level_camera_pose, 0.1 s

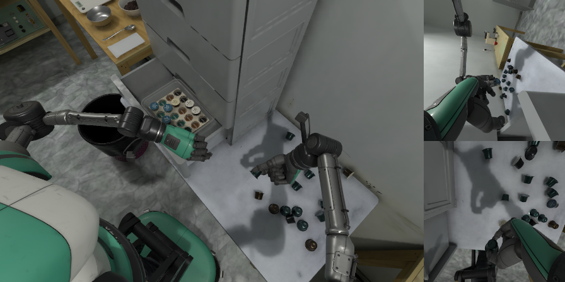R 125 693 228, -88 47 -10, 46 88 5, 12, tips 15 29 124, 15 67 125, 6 45 62, -10 43 56, -22 41 51. L -48 656 290, 60 73 33, -66 21 73, 32, tips 15 -14 124, 15 -79 125, 6 -44 74, -10 -40 66, -22 -39 59. Base. Camera 850, -2 90 43, 100 3 0
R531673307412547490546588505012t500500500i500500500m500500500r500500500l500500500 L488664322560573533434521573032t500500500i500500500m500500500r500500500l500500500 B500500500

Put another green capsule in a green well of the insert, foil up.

R521670310407534486535594496000t501509497i501491497l501499501 L495663313566566536438522575032i500499500m499501499l501500499
